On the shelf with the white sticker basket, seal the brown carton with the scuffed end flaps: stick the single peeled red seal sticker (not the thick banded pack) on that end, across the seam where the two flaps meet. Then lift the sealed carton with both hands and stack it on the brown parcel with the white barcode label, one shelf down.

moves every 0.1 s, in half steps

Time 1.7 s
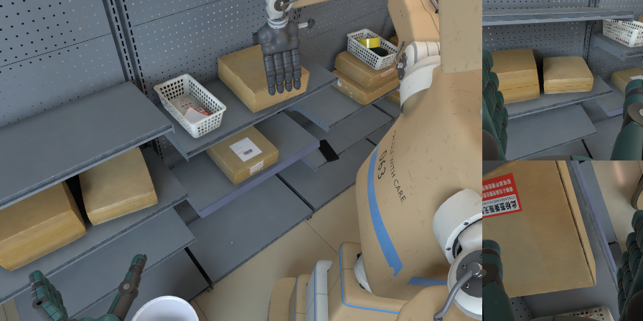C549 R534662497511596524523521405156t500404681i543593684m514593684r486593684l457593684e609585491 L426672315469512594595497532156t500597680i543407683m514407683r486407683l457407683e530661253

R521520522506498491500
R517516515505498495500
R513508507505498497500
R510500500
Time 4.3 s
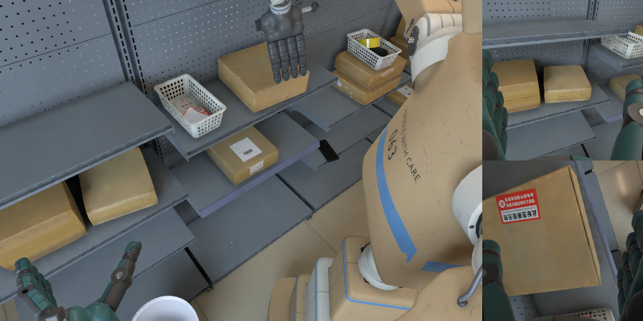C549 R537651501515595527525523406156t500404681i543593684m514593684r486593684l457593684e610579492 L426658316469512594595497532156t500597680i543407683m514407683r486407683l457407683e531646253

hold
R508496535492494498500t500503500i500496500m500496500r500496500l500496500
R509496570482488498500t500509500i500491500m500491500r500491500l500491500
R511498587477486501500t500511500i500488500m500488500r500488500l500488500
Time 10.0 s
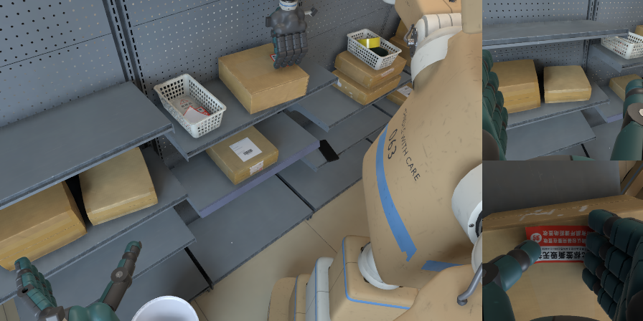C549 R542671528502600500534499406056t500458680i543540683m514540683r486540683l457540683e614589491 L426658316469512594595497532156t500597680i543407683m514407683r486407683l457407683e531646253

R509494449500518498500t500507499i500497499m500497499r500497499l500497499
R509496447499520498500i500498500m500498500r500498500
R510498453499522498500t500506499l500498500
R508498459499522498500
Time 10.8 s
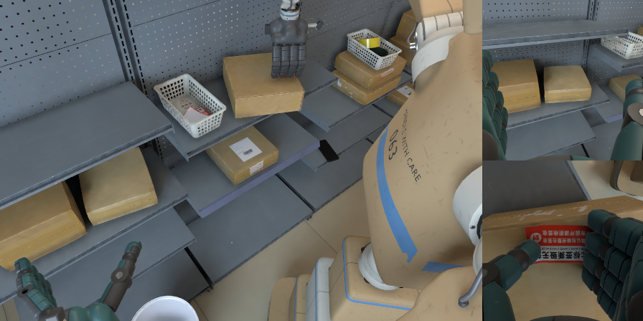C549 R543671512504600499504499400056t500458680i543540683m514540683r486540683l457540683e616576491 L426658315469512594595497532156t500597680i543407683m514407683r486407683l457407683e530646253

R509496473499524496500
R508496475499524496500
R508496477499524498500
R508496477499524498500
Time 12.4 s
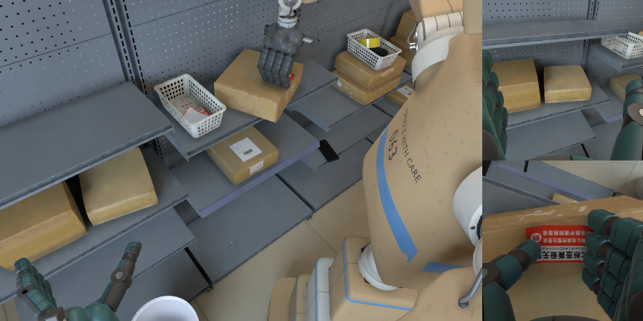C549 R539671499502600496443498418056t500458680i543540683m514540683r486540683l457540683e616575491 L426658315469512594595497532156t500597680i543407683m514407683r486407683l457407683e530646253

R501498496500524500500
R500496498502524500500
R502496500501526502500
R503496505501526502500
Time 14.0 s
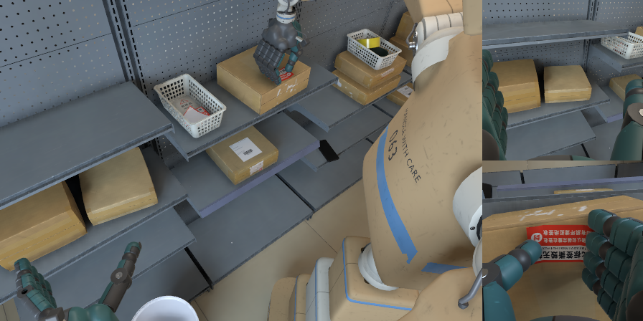C549 R538670506501600495416498446055t500459680i543540684m514540684r486540684l457540684e616580491 L426658315469512594595497532156t500597680i543407683m514407683r486407683l457407683e530646253

R518498527495514495500
R515498522495510495500
R513498516495506497500
R511496513491506494500
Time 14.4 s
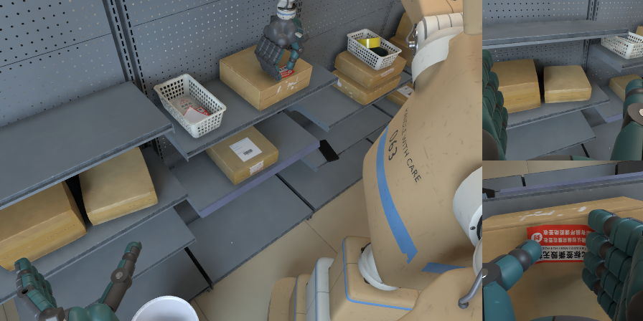C549 R539670510502600493414498450055t500459680i543540684m514540684r486540684l457540684e616583491 L426658315469512594595497532156t500597680i543407683m514407683r486407683l457407683e531646253

R510494511486504490500
R505494505482502489500
R505494503483502487500
R505496503481502487500
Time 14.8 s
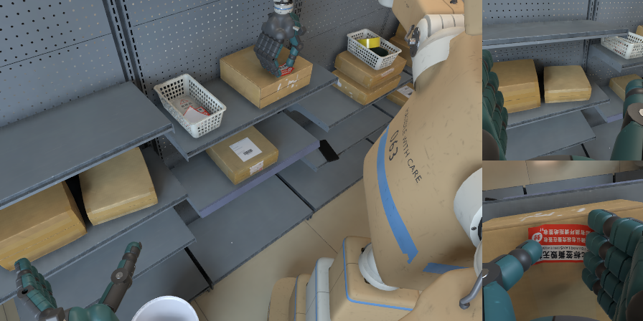C549 R539668512506599485413498451054t500460680i543540683m514540683r486540683l457540683e612592491 L426658315469512594595497532156t500597680i543407683m514407683r486407683l457407683e530646253

R508500502479502486500
R508502502479502484500
R510502502477502484500
R510504502473502483500
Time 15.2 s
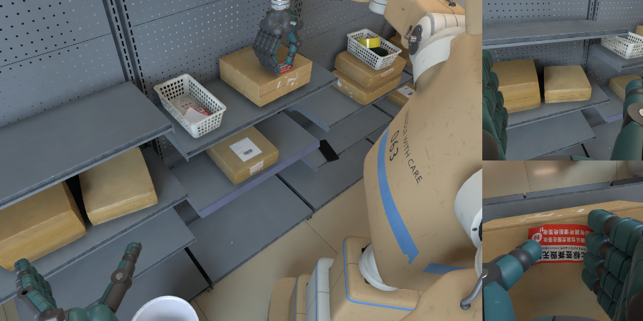C549 R538667513508598481413497451054t500459680i543540683m514540683r486540683l457540683e608597491 L426658315469512594595497532156t500597680i543407683m514407683r486407683l457407683e530646253

R510506500474500481500
R516504496479500484500
R517498490486500488500
R516486487491500494500
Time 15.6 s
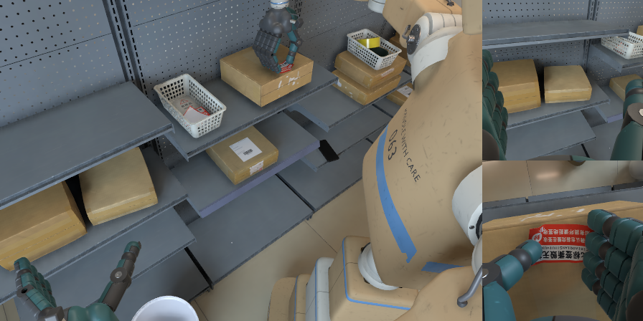C549 R538665511510597480413499451054t500460680i543539683m514540683r486539683l457539683e608596491 L426658316469512594595497532156t500597680i543407683m514407683r486407683l457407683e530646253

R508474485495502497500
R506458477498502500500
R501452469502500500500
R504464476502498500500
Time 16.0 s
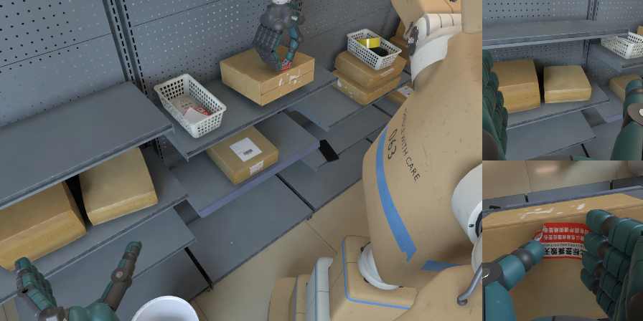C549 R538659508508598483412499452049t500463680i543538683m514538683r486538683l457538683e611585492 L426658316469512594595497532156t500597680i543407683m514407683r486407683l457407683e531646252

R505480487
R507494496
hold
hold
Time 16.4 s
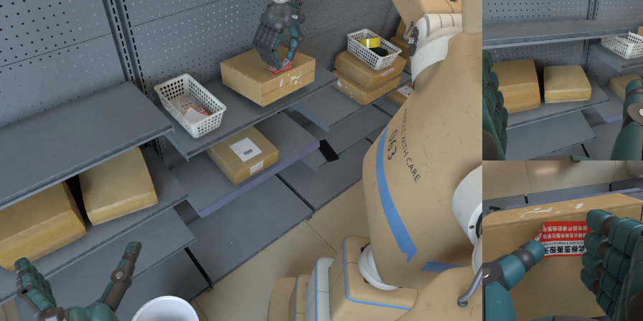C549 R538658506508598482413499451049t500463680i543538683m514538683r486538683l457538683e611584492 L426658316469512594595497532156t500597680i543407683m514407683r486407683l457407683e531646253

hold
hold
hold
hold
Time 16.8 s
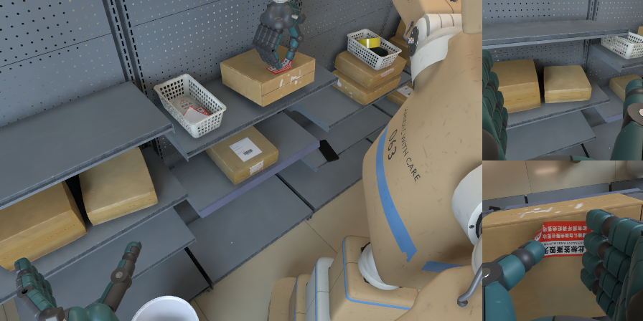C549 R538658506509598482413499451049t500463680i543538683m514538683r486538683l457538683e611584492 L426658315469512594595497532156t500597680i543407683m514407683r486407683l457407683e531646253

hold
hold
hold
hold
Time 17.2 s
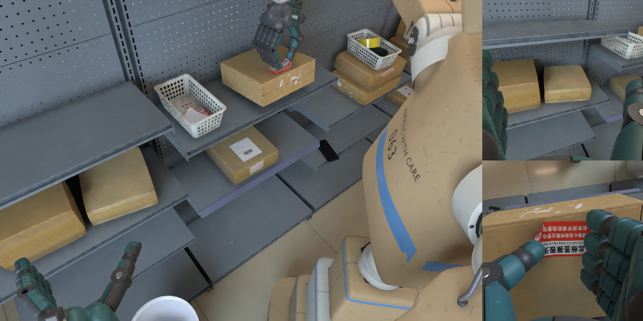C549 R538658506509598482413499451049t500463680i543538683m514538683r486538683l457538683e611584492 L426658316469512594595497532156t500597680i543407683m514407683r486407683l457407683e531646253

hold
hold
hold
hold
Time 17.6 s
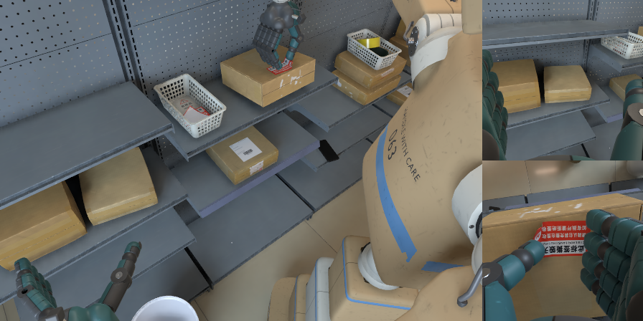C549 R538658506509598482413499451049t500463680i543538683m514538683r486538683l457538683e611584492 L426658315469512594595497532156t500597680i543407683m514407683r486407683l457407683e531646253

hold
hold
hold
hold
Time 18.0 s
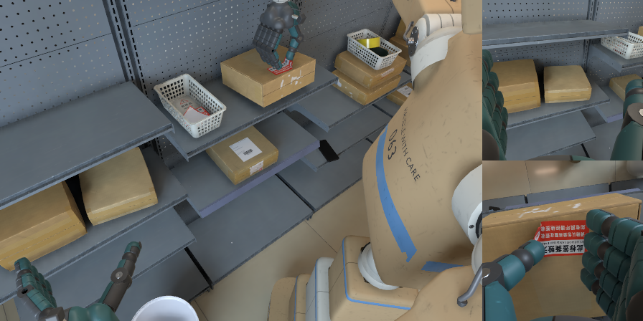C549 R538658506508598482413499451049t500463680i543538683m514538683r486538683l457538683e611584492 L426658316469512594595497532156t500597680i543407683m514407683r486407683l457407683e531646253

hold
hold
hold
hold
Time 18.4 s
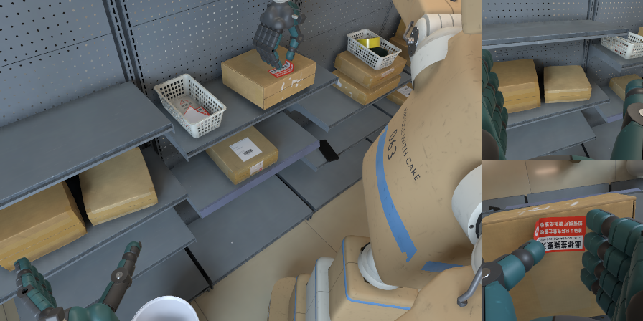C549 R538658506509598482413499451049t500463680i543538683m514538683r486538683l457538683e611584492 L426658316469512594595497532156t500597680i543407683m514407683r486407683l457407683e531646253

Rt500503500i500497500m500497500r500497500l500497500
hold
Rt500502500i500498500m500498500r500498500l500498500
Rt500504500i500496500m500496500r500496500l500496500
Ri500496500m500496500r500496500l500496500
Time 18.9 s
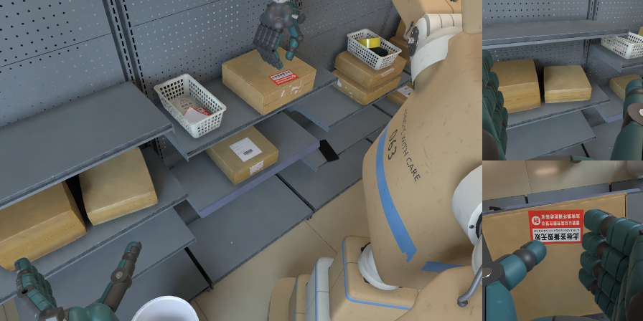C549 R538658506509598482413499451044t500465680i543535683m514535683r486535683l457535683e611584492 L426658315469512594595497532156t500597680i543407683m514407683r486407683l457407683e531646253

Rt500504500i500496500m500496500r500496500l500496500
Rt500504500i500496500m500496500r500496500l500496500
Ri500496500m500496500r500496500l500496500
Rt500504500i500496500m500496500r500496500l500496500
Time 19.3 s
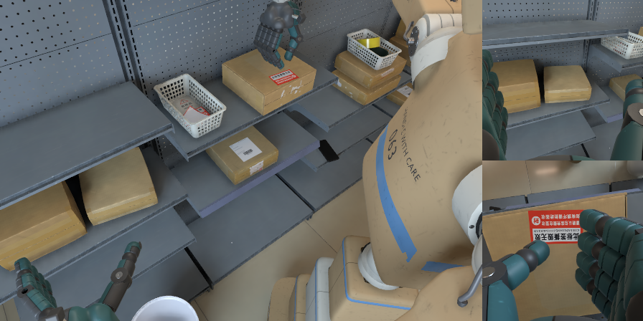C549 R538658506509598482413499451035t500469680i543530683m514530683r486530683l457530683e611584492 L426658316469512594595497532156t500597680i543407683m514407683r486407683l457407683e531646253

Ri500496500m500496500r500496500l500496500
Rt500504500i500496500m500496500r500496500l500496500
Ri500496500m500496500r500496500l500496500
Rt500503500i500496500m500496500r500496500l500496500
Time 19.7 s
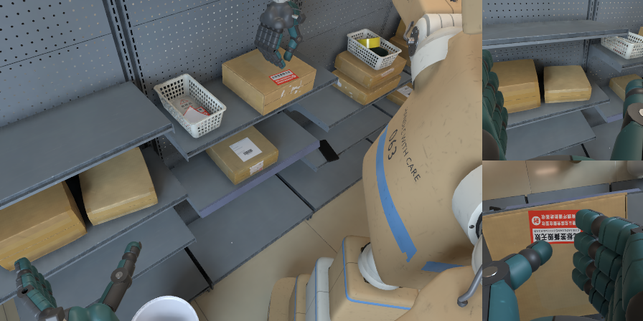C549 R538658506509598482413499451025t500473680i543525683m514525683r486525683l457525683e611584492 L426658316469512594595497532156t500597680i543407683m514407683r486407683l457407683e531646253

Rt500503500i500496500m500496500r500496500l500496500
Rt500503500i500496500m500496500r500496500l500496500
Rt500503500i500496500m500496500r500496500l500496500
Rt500503500i500496500m500496500r500496500l500496500
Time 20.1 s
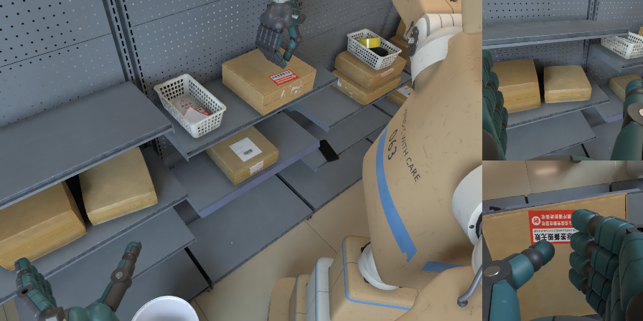C549 R538658506509598482413499451018t500476680i543520683m514520683r486520683l457520683e611584492 L426658316469512594595497532156t500597680i543407683m514407683r486407683l457407683e531646253

Rt500503500i500496500m500496500r500496500l500496500
Rt500503501i500496501m500496501r500496501l500496501
Rt500503501i500496501m500496501r500496501l500496501
Rt500504500i500495500m500495500r500495500l500495500
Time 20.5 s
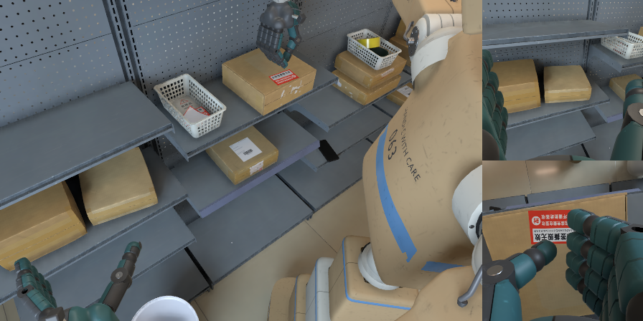C549 R538658506509598482413499451010t500479680i543515684m514515684r486515684l457515684e611584492 L426658315469512594595497532156t500597680i543407683m514407683r486407683l457407683e531646253

Rt500504501i500494500m500494500r500494500l500494500
Rt500505500i500494500m500494500r500494500l500494500
Rt500505500
Rt500500499i500505500m500505500r500505500l500505500
